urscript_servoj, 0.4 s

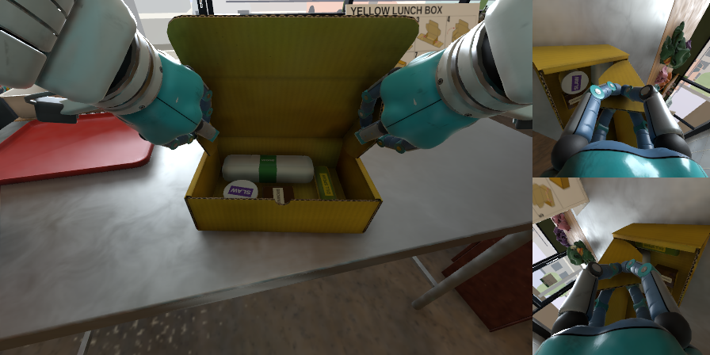R joints 67 47 -86 137 -159 92 162, 409 -141 154, 72 6 -70, -42 84 -36, 1, tips 0 -7 121, 8 0 123, 0 8 123, -9 0 123. L joints 80 39 -96 132 -155 89 172, 416 93 154, 72 -9 -69, 45 82 36, 2, tips 0 7 122, 8 0 123, 0 -8 122, -8 0 123. Torso joints 489. Base. Head 0 42. Camera 160 0 289, 74 0 -67, 0 -100 0
servoj([1.1721, 0.8223, -1.4963, 2.3966, -2.7778, 1.6129, 2.8357]) # right
rq_move(253) # right
set_thumb([0.000, -0.007, 0.121]) # right
set_index([0.008, 0.000, 0.123]) # right
set_middle([0.000, 0.008, 0.123]) # right
set_ring([-0.009, 0.000, 0.123]) # right
servoj([1.4026, 0.6723, -1.6705, 2.2981, -2.6968, 1.5513, 3.0040]) # left
rq_move(252) # left
set_thumb([0.000, 0.007, 0.122]) # left
set_index([0.008, 0.000, 0.123]) # left
set_middle([0.000, -0.008, 0.122]) # left
set_ring([-0.008, 0.000, 0.123]) # left
set_torso([0.489])
set_base([0.000, 0.000, 0.0000])
set_head([0.0016, 0.7337])

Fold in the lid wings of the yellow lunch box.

servoj([1.1788, 0.8112, -1.4916, 2.3658, -2.7645, 1.5713, 2.8045]) # right
rq_move(255) # right
set_thumb([0.000, 0.001, 0.116]) # right
set_index([-0.013, 0.002, 0.109]) # right
set_middle([0.001, -0.012, 0.110]) # right
set_ring([0.010, 0.002, 0.112]) # right
servoj([1.3911, 0.6960, -1.6677, 2.3114, -2.6918, 1.5598, 3.0137]) # left
rq_move(255) # left
set_thumb([0.000, -0.004, 0.115]) # left
set_index([-0.011, 0.001, 0.110]) # left
set_middle([0.000, 0.008, 0.112]) # left
set_ring([0.011, 0.001, 0.111]) # left
set_base([-0.002, 0.001, -0.0099])
